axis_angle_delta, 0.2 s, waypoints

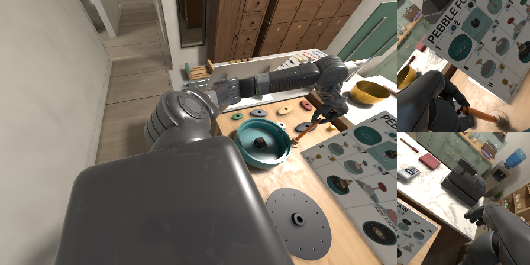R 584 -209 544, 0 0 -100, 100 0 0, 96, tips 15 -12 123, 21 106 124, 4 106 125, -13 107 122, -28 104 102. L 572 266 178, 0 0 -100, -89 45 0, 4, tips 15 -30 124, 16 -55 125, 7 -44 68, -10 -40 60, -21 -40 54. Base. Head 75 56. Camera 12 69 605, 14 53 -83, 96 -26 0

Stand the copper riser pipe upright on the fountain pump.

right position: 0.0 0.0 0.0; rotation: 0.11 -0.99 -0.04 0.1
left position: -0.2 0.0 2.7; rotation: 0.61 0.79 0.08 0.1; gripper: 0.0; thumb: 0.1 -1.3 -0.4; index: 0.2 1.3 -0.5; middle: 0.0 0.0 -0.3; ring: 0.0 -0.1 -0.3; little: 0.0 -0.1 -0.2
base: 0.0 0.0 0.0
